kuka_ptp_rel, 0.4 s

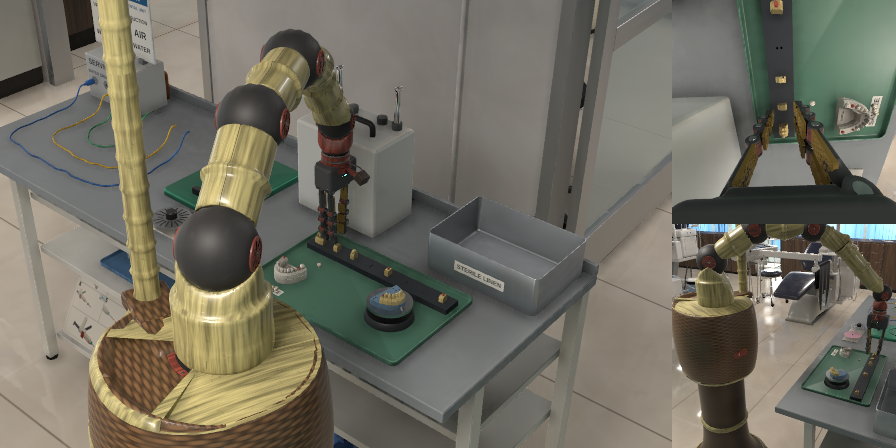R joints -47 57 21 58 0 44 -63, 529 539 76, -1 -2 -100, -94 -35 1, 32. Torso joints 418. Base. Camera -417 -1182 1355, 41 74 -54, 88 -48 0

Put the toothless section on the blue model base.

PTP_REL {A1 -0.18, A2 0.78, A3 -0.15, A4 -0.67, A5 -0.01, A6 0.04, A7 0.18}
